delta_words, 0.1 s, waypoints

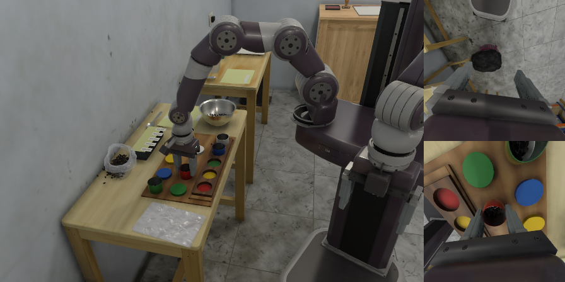R -119 721 917, 0 100 0, -91 0 42, 47. L 280 475 456, 0 100 0, 77 0 -63, 94. Base. Camera 755, -2 55 83, 100 4 0

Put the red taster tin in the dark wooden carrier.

R up 12 away 1 tipaway 0 close 10 L right 1 tipaway 0 B500500500
